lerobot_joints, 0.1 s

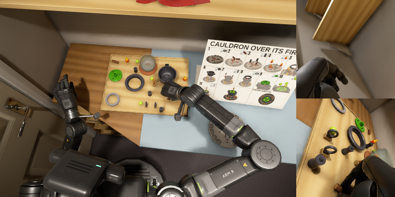R joints 108 69 -101 115 91 -47 -22, 494 -245 24, 22 -11 -97, 47 89 0, 1, tips 15 35 124, 16 58 126, 6 44 68, -10 40 60, -21 40 54. L joints 17 14 -21 134 -58 -47 52, 521 213 154, 94 26 -24, -23 -9 -97, 22, tips 15 -21 124, 15 -72 125, 7 -43 74, -10 -40 66, -22 -39 60. Torso joints 186. Base. Camera 120 -179 927, 37 4 -93, 1 -100 -4
{"right_j1.pos": 108.2, "right_j2.pos": 69.2, "right_j3.pos": -100.9, "right_j4.pos": 114.7, "right_j5.pos": 91.4, "right_j6.pos": -47.1, "right_j7.pos": -21.6, "right_grip.pos": 1, "right_thumb_x.pos": 14.9, "right_thumb_y.pos": 35.1, "right_thumb_z.pos": 124.0, "right_index_x.pos": 15.7, "right_index_y.pos": 57.9, "right_index_z.pos": 126.0, "right_middle_x.pos": 6.4, "right_middle_y.pos": 43.8, "right_middle_z.pos": 67.9, "right_ring_x.pos": -9.6, "right_ring_y.pos": 40.0, "right_ring_z.pos": 59.9, "right_little_x.pos": -21.1, "right_little_y.pos": 39.5, "right_little_z.pos": 54.4, "left_j1.pos": 17.2, "left_j2.pos": 14.3, "left_j3.pos": -20.8, "left_j4.pos": 133.5, "left_j5.pos": -58.5, "left_j6.pos": -47.3, "left_j7.pos": 52.4, "left_grip.pos": 23, "left_thumb_x.pos": 14.6, "left_thumb_y.pos": -20.8, "left_thumb_z.pos": 124.0, "left_index_x.pos": 15.1, "left_index_y.pos": -72.3, "left_index_z.pos": 125.3, "left_middle_x.pos": 6.6, "left_middle_y.pos": -43.2, "left_middle_z.pos": 74.0, "left_ring_x.pos": -10.1, "left_ring_y.pos": -40.0, "left_ring_z.pos": 66.1, "left_little_x.pos": -21.5, "left_little_y.pos": -39.3, "left_little_z.pos": 59.5, "t1.pos": 185.8, "forward.pos": 0.0, "left.pos": 0.0, "turn_left.pos": 0.0}

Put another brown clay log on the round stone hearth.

{"right_j1.pos": 109.0, "right_j2.pos": 69.3, "right_j3.pos": -100.2, "right_j4.pos": 114.8, "right_j5.pos": 92.2, "right_j6.pos": -48.6, "right_j7.pos": -21.5, "right_grip.pos": 1, "right_thumb_x.pos": 15.9, "right_thumb_y.pos": 45.7, "right_thumb_z.pos": 121.1, "right_index_x.pos": 17.6, "right_index_y.pos": 45.9, "right_index_z.pos": 121.2, "right_middle_x.pos": 6.4, "right_middle_y.pos": 43.7, "right_middle_z.pos": 65.3, "right_ring_x.pos": -9.6, "right_ring_y.pos": 41.0, "right_ring_z.pos": 57.3, "right_little_x.pos": -20.9, "right_little_y.pos": 40.0, "right_little_z.pos": 53.4, "left_j1.pos": 17.2, "left_j2.pos": 14.3, "left_j3.pos": -20.8, "left_j4.pos": 133.5, "left_j5.pos": -58.4, "left_j6.pos": -47.3, "left_j7.pos": 52.4, "left_grip.pos": 23, "left_thumb_x.pos": 14.8, "left_thumb_y.pos": -21.7, "left_thumb_z.pos": 123.8, "left_index_x.pos": 14.9, "left_index_y.pos": -72.3, "left_index_z.pos": 125.3, "left_middle_x.pos": 6.6, "left_middle_y.pos": -43.3, "left_middle_z.pos": 74.2, "left_ring_x.pos": -10.2, "left_ring_y.pos": -40.0, "left_ring_z.pos": 65.4, "left_little_x.pos": -20.9, "left_little_y.pos": -39.3, "left_little_z.pos": 59.0, "t1.pos": 185.7, "forward.pos": 0.0, "left.pos": 0.0, "turn_left.pos": 0.0}
